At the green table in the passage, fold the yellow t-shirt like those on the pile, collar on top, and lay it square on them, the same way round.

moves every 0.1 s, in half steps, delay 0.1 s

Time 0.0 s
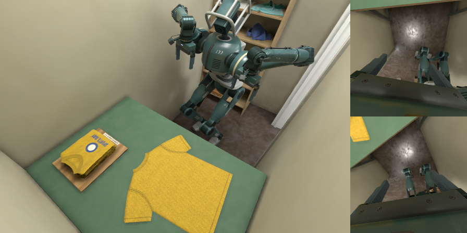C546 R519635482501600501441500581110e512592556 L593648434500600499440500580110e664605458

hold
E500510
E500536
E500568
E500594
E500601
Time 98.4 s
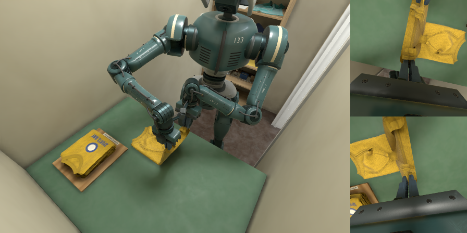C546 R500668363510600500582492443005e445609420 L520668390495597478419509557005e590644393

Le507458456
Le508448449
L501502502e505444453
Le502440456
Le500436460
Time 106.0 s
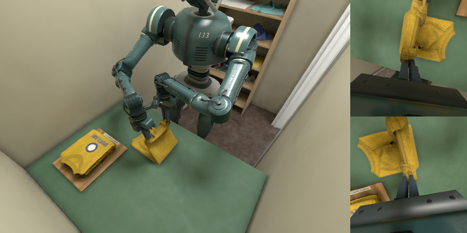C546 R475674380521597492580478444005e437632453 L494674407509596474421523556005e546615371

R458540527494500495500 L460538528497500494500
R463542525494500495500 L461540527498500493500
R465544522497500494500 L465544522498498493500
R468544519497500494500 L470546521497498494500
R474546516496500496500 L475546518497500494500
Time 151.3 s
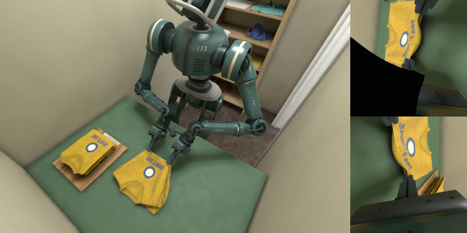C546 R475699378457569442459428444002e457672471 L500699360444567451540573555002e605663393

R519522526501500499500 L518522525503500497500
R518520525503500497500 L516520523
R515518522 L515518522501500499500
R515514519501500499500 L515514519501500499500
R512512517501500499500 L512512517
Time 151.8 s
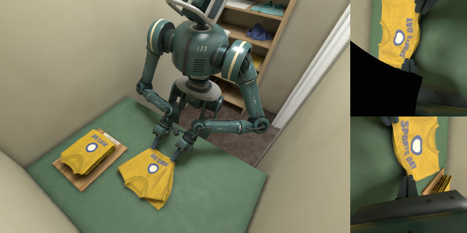C546 R480704385458571443458429443002e459674476 L505704366446569453542571556002e609664397

R507506510 L507506510
L503502503
hold
hold
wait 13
R500502500500500500531 L500500500501500499531
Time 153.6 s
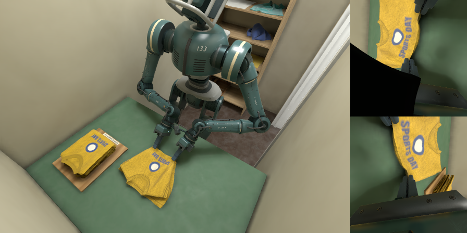C546 R482705386458571443458430443002e460675478 L506706368446570453542571557002e611664398

R501504501 L503502503
R503504506 L504504507
R507498510501500499500 L509498511503500500500
R510490512504500498500 L509488514506500497500
R509482511507500496500 L507482510507500496500
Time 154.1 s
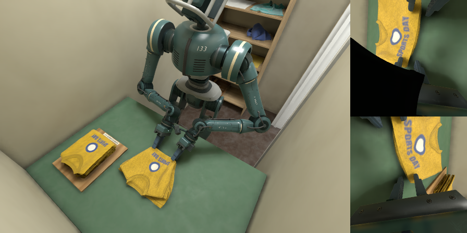C546 R482706388459571444458430442032e460675478 L507706369446571454542570558033e612663399

R504478507508500494500 L504478507507500496500
R501474501508500494500 L503474503508500494500
R500470500508500494500 L500472500510500493500
R497468497511500491500 L497468497511500491500
R497466494512500490500 L496466496512500490500
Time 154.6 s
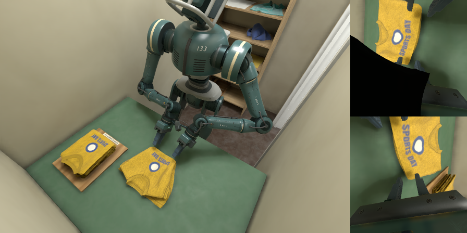C546 R484699389462577449454437438033e461675476 L509699371450576459545563563033e611661395

R496466493512500490500 L496466493512502490500
R496468493514500491500 L496468493512502490500
R494474492512500492500 L494474492512500490500
R493480490512500492500 L493480490514500491500
R490482488512500490500 L490482488512500492500
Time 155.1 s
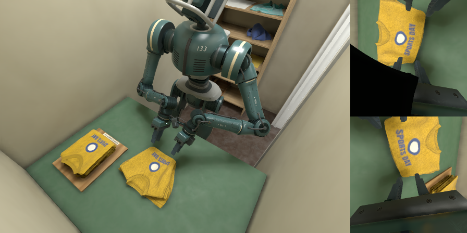C546 R482691387470586459449449430033e461672469 L507691369458585469551551569033e604659387

R490484485512502490500 L490484485511500491500
R487486482511500491500 L487486482511500491500
R485488481510500493500 L485488478511500491500
R484488477510500493500 L484490477510500493500
R482490475511500494500 L482492475510500493500
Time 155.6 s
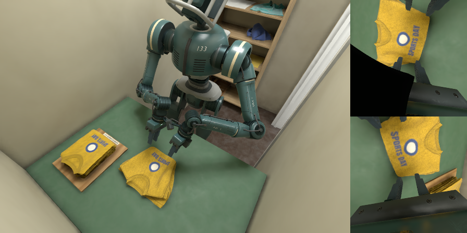C546 R479687383477592469446461426033e462668461 L504687365465591479555538575033e595657382

R482492475510500493500 L481494477510500493500
R482494478508500494500 L482494478508500494500
R482496478507500496500 L485496478507500496500
R485496478505500494500 L485496478507500496500
R487498479505500494500 L487498479505500494500
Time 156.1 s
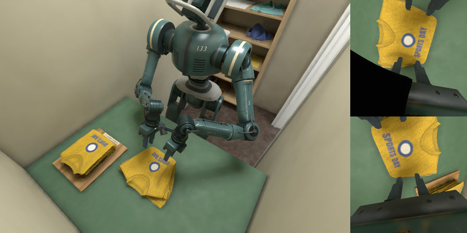C546 R474685377483596477444472422033e461663454 L499685358470595487557528577033e586654378

R487500485506500497500 L487498485504500496500
R493500490 L493500490
hold
L500500500
hold
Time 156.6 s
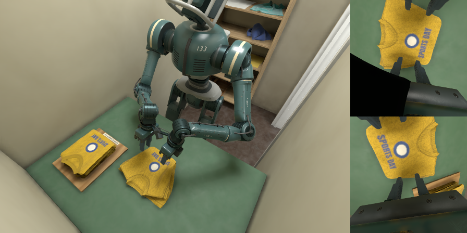C546 R472684373486597481443476421033e461660450 L497684355473596490557524578033e581653376

R499500501
L499500501 B500501500
R496500504 L497500503 B501503499
R495500506 L496500507 B501505498
R493500507 L495500509 B502508497
R492500512 L492500512500498500500 B502510497
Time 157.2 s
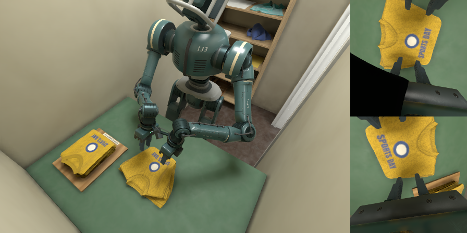C546 R472684373486597481443476422033e461661450 L497685355473596490558524578033e582653375

R491500513500498500500 L491500513 B502511496
R489500515 L491500516500498500500 B502512496
R487500515500498500500 L489500517 B503513495
R487500515500498500500 L488500516500498500500 B503514495
R487500515500498500500 L487500518 B503515495
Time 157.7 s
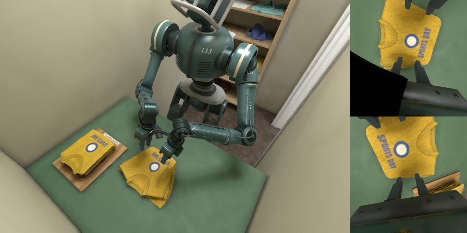C546 R472684373485597480443476422033e463662450 L497684355473596490558524578033e582654371

R487502518500498500500 L488500519500498500500 B503515495
R487502518500498500500 L488500519 B504515495
R487500515500498500500 L487500518500498500500 B504515495
R485500514500498500500 L488500516500498500500 B503514495
R488500514 L490500515500498500500 B502513495
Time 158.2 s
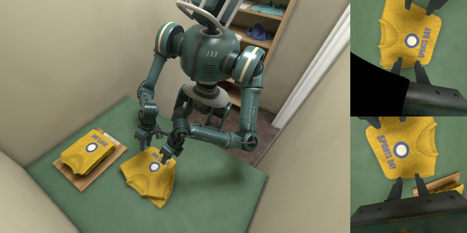C546 R472684373486597480443475422033e465664450 L497684355473596490557524578033e582655365

R490500515500498500500 L490500515500498500500 B502512496
R491500511 L491500513 B502510496
R494500508 L494500510 B502508497
R494500508 L496500507500498500500 B502506498
R495500506500498500500 L496500505 B501504499
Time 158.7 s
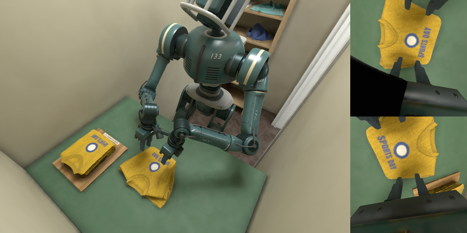C546 R472684373486597480442475422033e467665450 L497684355473596490558524578033e583656361

B500502499
hold
hold
hold
R500500500 E503500
E519500
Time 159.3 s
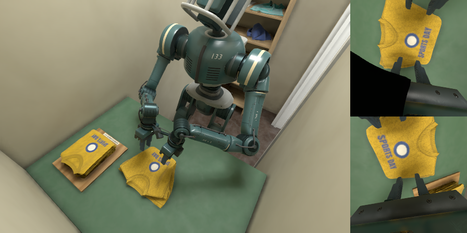C546 R472684373486597480443475422033e467665450 L497685355473596490557524578033e582656361

E541500
E556500
E550500
hold
hold
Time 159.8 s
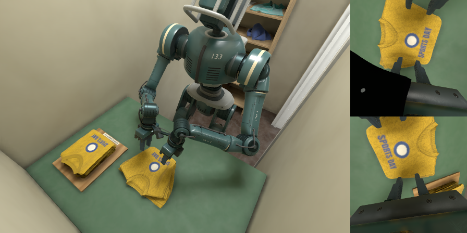C546 R472684373486597480443475422033e467665450 L497685355473596490557524578033e582656361

hold
hold
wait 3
R500504500 L500504500
R500518500e500518500 L500518500e500518500
R500536500e500536500 L500536500e500536500
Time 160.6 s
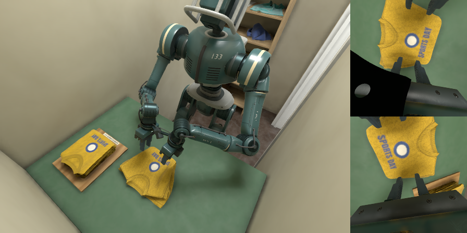C546 R472685373486597480443475422033e467665450 L497685355473596490557524578033e582656361

R500546500e500544500 L500546500e500544500
R500546500e501542502 L500546500e501544502
R500544500e501542502 L500544500e501542502
R500532500e499538496 L500532500e499538498
R500516500e499522496 L500516500e498522497
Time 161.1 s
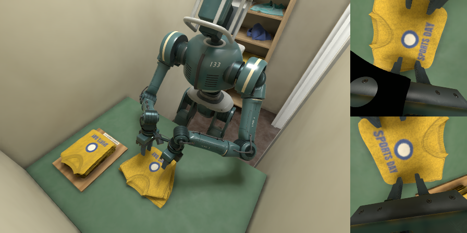C546 R472696373486597480443475422033e468676450 L497696355473596490557524578033e583667361

hold
hold
R500500500 L500500500
hold
hold
R492500493502500499500 L497500490500500497500
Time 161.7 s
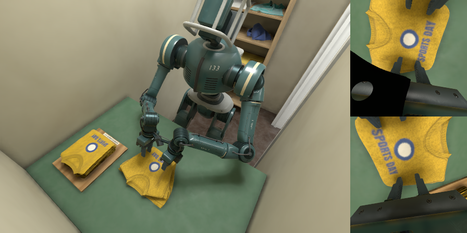C546 R472698373486597480443475422033e467678450 L497698355473596490557524578033e582670361

R483500483503500498500 L493500478501500494500
R475502476505500496500 L489500468502500493500
R474502475506500495500 L488502464504498492500
R472500471506500495500 L486500461503498490500
R470500470506502495500 L485500459503500490500
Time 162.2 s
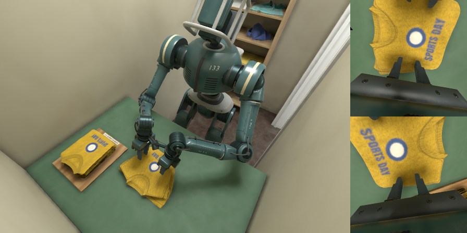C546 R467698369488598484442480421033e466675446 L495698349478597492558520579033e578667359

R469500468508502494500 L484502457503500490500
R468500466508500494500 L481502457503498490500
R467502462506500495500 L480500455502498489500
R466504460506500495500 L478502457502500489500
R467506462506500495500 L475506456503500490500
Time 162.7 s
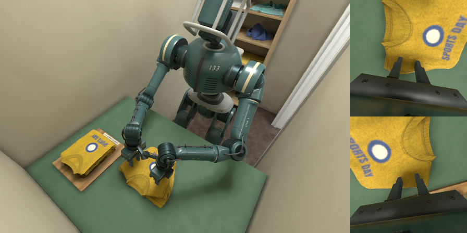C546 R459699359493599491441489420033e465666436 L490699337488599495559511580033e568660357

R469508461506500495500 L474510455501500492500
R475512469505500496500 L480514465501500492500
R483516480503500498500 L489518478501498492500
R491524492 L495522489
R498528497500500500500 L499526496
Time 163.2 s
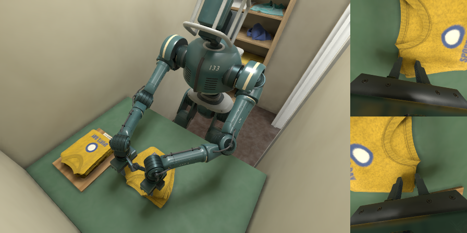C546 R452702350497600497441496419033e466654426 L485702327498600498559503581033e555651358

R501520502 L500520500
R501508502
hold
hold
hold
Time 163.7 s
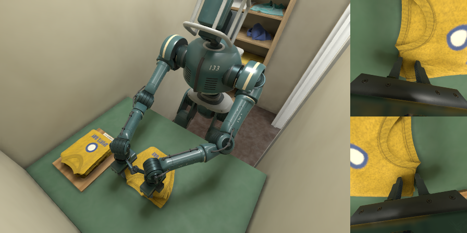C546 R451706350497600497441496419033e467654425 L485706327498600497559504581033e554652359

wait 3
R502504503502500499500 L504506505502500499500
R506508508502500496500 L507510510
R508510511 L508512511502502499500
R507510510502500499500 L509510508502502499500
R505508506 L505506506
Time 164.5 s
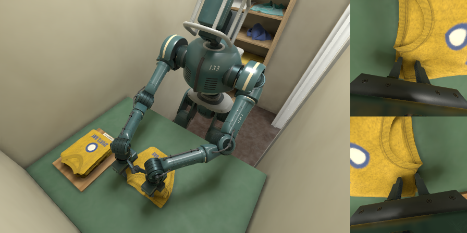C546 R453707352499600498441498419033e467656426 L486708329499600498560502580033e556653359

hold
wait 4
R500502500 L500502500
hold
R500504500 L500504500
R500506500 L500506500
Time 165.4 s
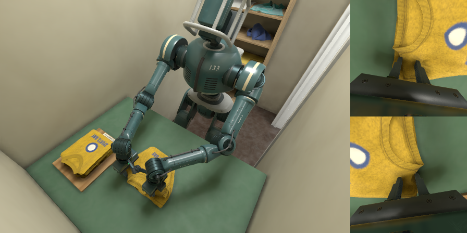C546 R453708352499600499441498419033e467657427 L487708329499600499560502580033e556654360

R500506500 L500506500
R500504500 L500504500
R500504500
R500504500 L500504500
R500504500
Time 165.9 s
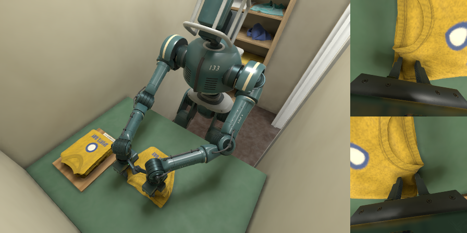C546 R453709352499600498441498419033e467657427 L487709329499600498560502580033e556654360

R500504500
L500504500
R500504500
hold
hold
L500504500
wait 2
R500504500500500500491 L500502500500500500491
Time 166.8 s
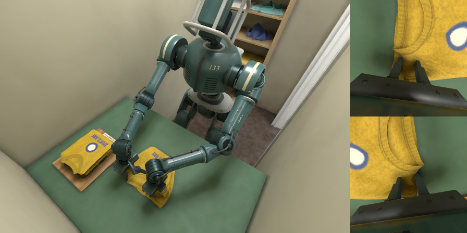C546 R453710352499600499441498419033e467657427 L487710329499600499560502580033e556655360

hold
R500506500 L500504500
R500506500500502500491 L499504498500500500491
R500504500 L500504497
R500506500500500500492 L499506498500500500492
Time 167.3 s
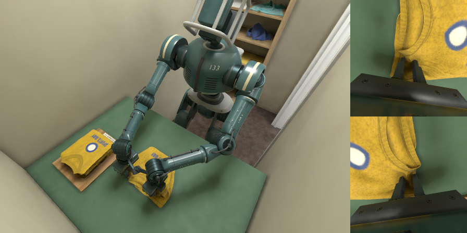C546 R453710352499600499441498420017e467657427 L487710329499600499560502580017e556655360

hold
R500506500500500500496 L500504500500500500495
hold
R497506500502500499497 L502506499500500500497
hold
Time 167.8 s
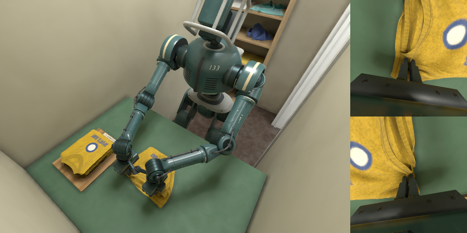C546 R453710352499600498441498420005e467657427 L487710329499600498560502580007e556655360

R500506500500500500500
hold
hold
hold
hold
hold
L502504499
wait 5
R498492501498500501500 L503492500499498498500
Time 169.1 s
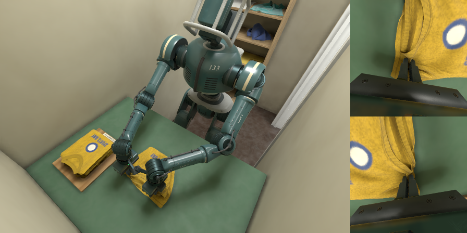C546 R453710352499600499441499419004e467657427 L487710329498600498560502580006e556655360

R498478501495502504500 L503480500497498500500
R500468503495502506500 L501468502495500504500
R502462506495500506500 L502460503494500505500
R505456506494500505500 L505458506492500506500
R506454508492500506500 L509456508492500506497
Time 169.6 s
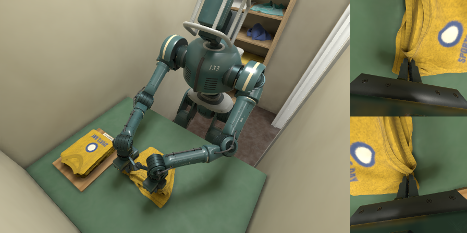C546 R453703353496600495441493420004e465659429 L487703330497600495559506581006e559655358

R508454511492500506500 L510454510492500506500
R511454515492500506500 L509454513492500506500
R512454516492500506500 L512456516492500506500
R513458518492500506500 L513460518492500506500
R514462519494500505500 L514464519494500505500
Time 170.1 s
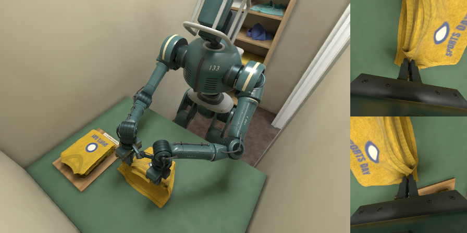C546 R456690356490599487441483421004e463662434 L489691333491599487558516580006e565656355

R513468518494500505500 L513468518494500505500
R512474516495500504500 L512474516495500504500
R511480515495500504500 L511480512497500502500
R506488508 L506490508
L502498503498500501500
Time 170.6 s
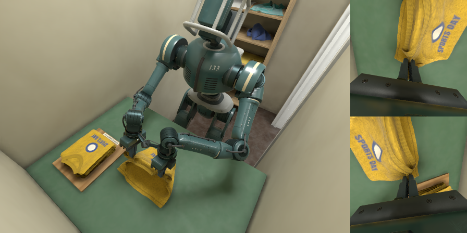C546 R459682361486597481442476422004e462665437 L493683337486597481557523579006e570656354

hold
hold
hold
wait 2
R505490506497500502500 L505490506497500502500
R511480515496500505500 L509480513495502504500
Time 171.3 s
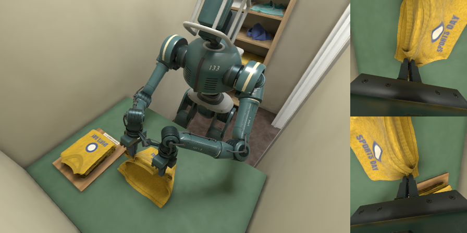C546 R459681361486597480443476422004e462665437 L493682338486597481557524578006e570656354

R517474523495500506500 L517474520492502503500e519492489
R521472525492500506500e476496518 L519472526492500506500e526482481
R524472529492500506500e455484523 L522472531490500507500e530480480
R525470534490500507500e450476527 L525472534490500507500e530478480
R528474539490500507500e455476526 L527476537490500507500e530472480
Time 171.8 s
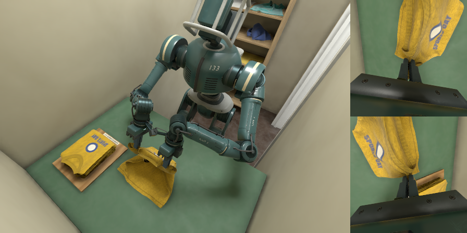C546 R465674368480594473444466424004e457664441 L498675344480594473556534576006e576654351

R530476540489500505500e458476524 L528478539490500507500e531466478
R530480540490500507500e461476521 L531482539492500506500e529470482
R530484540490500507500e469476518 L531484539492500506500e524474485
R528488539492500506500e472478516 L530488538492500506500e521474487
R526492535492500506500e477478512 L525494534492500506500e516474488
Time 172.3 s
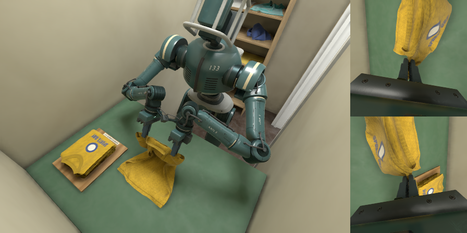C546 R473668379473589464447455428003e446658447 L506669355474590464553544572006e584646346

R524496529494500505500e483482510 L521496529494500505500e512474489
R519498523495500504500e488486507 L517498523495500504500e508474491
R509500513e492492503 L509500513497500502500e504484495
hold
hold
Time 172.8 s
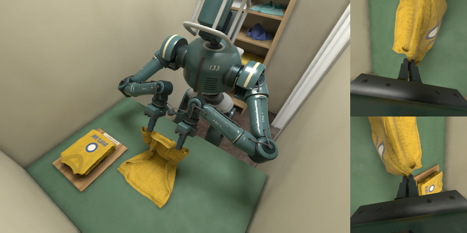C546 R477668385470587460449450430003e442654450 L510668361470587460551550570005e587640343

hold
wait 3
R499498498 L499500498 B499500500
R496498495 L496500495 B497500500
R494500492 L495500494 B495500500
R493500490 L493498490 B494500500
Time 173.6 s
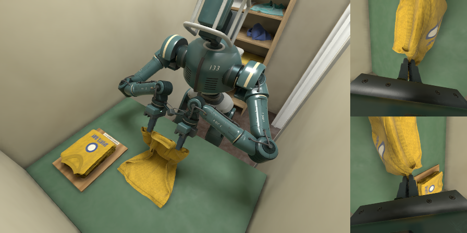C546 R477667385470587460449450430003e442654450 L510668361471587460551550570005e587640344

R490500490 L492498489 B493500500
R489500488 L489500488 B492501500
R487500485 L487500485 B491501500
R487498482 L487500482 B489500500
R486500481 L486500481 B488500500
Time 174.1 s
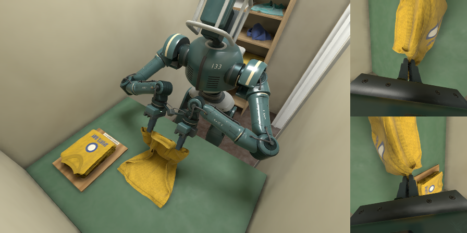C546 R477667385470587460449450430003e444653453 L510668361471587460551550570005e589639347

R484500482 L484498482 B487501499
R482500479 L482498479 B486501499
R481498477 L481500477 B485500500
R481498477 L481500477 B485500500
R482500476 L479500475 B485501500
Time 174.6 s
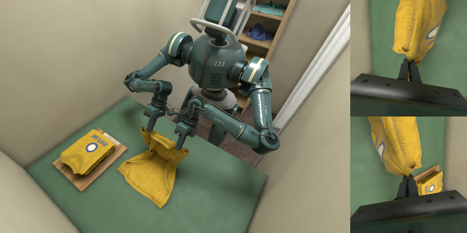C546 R477667385470587460449450430003e448651458 L510668361471587460552550570005e592639352

R481500474 L481500474 B484501500
R480500473 L480498473 B483501500
R479498475 L479498475 B483501500
R479498475 L479500475 B484500500
R478500474 L480500473 B484500500
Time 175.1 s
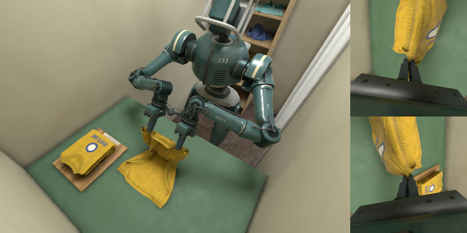C546 R477667385470587460449450430003e454649463 L510668361471587460552550570005e595638359

R478500474 L478500474 B484501499
R481498477 L481498477 B484501499
R482498476 L482500476 B485501500
R482500479 L482500479 B486500500
R483500477 L483500477 B486500500
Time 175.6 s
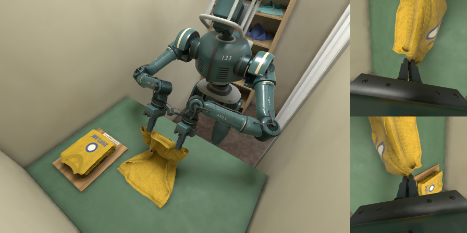C546 R477667385470587460448450430003e460647468 L510668361471587460552550570005e597637366

R483500480 L485498479 B487500500
R484500482 L485498483 B488501500
R487500482 L487500485 B489501500
R489500486 L488500484 B491500500
R490498487 L490500487 B492500500
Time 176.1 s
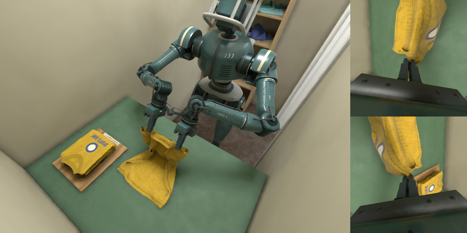C546 R477668385470587460448450430003e465646471 L510668361471587460552550570005e599636372

R490500490 L490500490 B493500500
R494500492 L494500492 B494500500
R496500495 L495500494 B496500500
R495500496
hold
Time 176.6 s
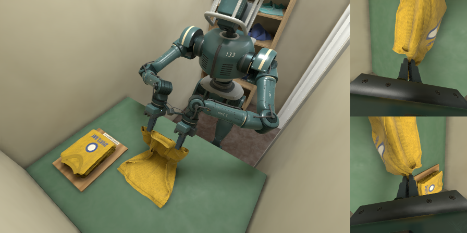C546 R477667385470587460449450430003e467645473 L510668361471587460552550570005e599636375

hold
hold
hold
L500500500
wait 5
R507496510498500501500 L508498511498500501500
R515494521497500502500 L517496520497500502500
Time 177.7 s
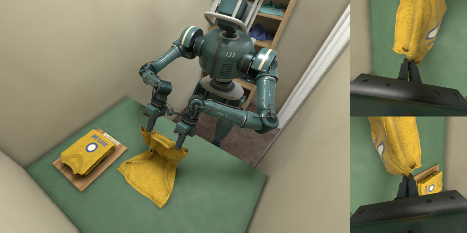C546 R477667385470587460449450430003e467645473 L510668361471587460552550570005e599636375

R521498529495500504500 L522496526495500504500
R523502531 L524500529
R525506534497500502500 L525506534497500502500
R527508537495500504500 L526508535495500504500
R529512539495500504500 L529512539495500504500
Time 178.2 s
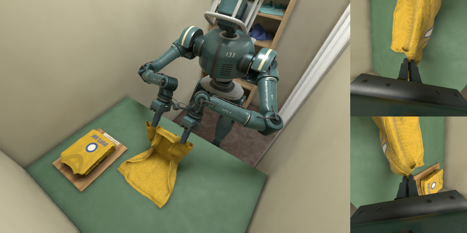C546 R483667394468584457450446432003e465648477 L516668369468584457550554568005e604638375

R530516540495500504500 L529516539495500504500
R532522541494500505500 L531522539495498504500
R531526542494500505500 L532526541494500505500
R531530542495500504500 L530528540494500505500
R530534540495500504500 L530534540495500504500
